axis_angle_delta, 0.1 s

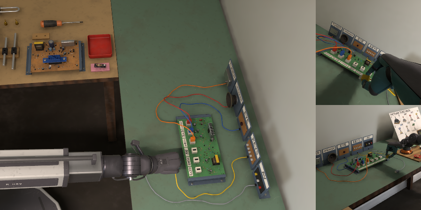R 751 -194 77, 39 8 -92, 88 -33 35, 0, tips 16 34 122, 16 62 122, 7 33 71, -8 29 65, -17 31 57. Base. Camera 333 -633 1396, 31 44 -84, 88 -48 7

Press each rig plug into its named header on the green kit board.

position: 1.4 -0.8 0.7; rotation: -0.91 0.17 -0.39 9.0; gripper: 0.1; thumb: 0.2 1.2 -0.4; index: 0.2 -1.2 -0.3; middle: 0.0 0.0 0.0; ring: 0.0 0.0 -0.2; little: 0.0 0.0 0.1
base: 0.0 0.0 0.0
